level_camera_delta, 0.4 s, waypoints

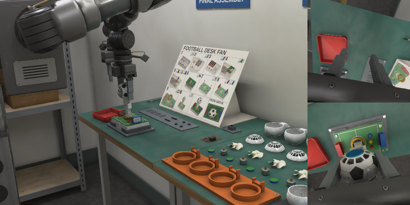R -125 337 1420, 0 100 -1, 50 0 -87, 62. L -181 317 1669, 0 100 0, 87 0 50, 46. Base. Camera 469, -2 25 97, 100 6 0

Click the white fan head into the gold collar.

R500496500500500500512 L500500500 B500500500
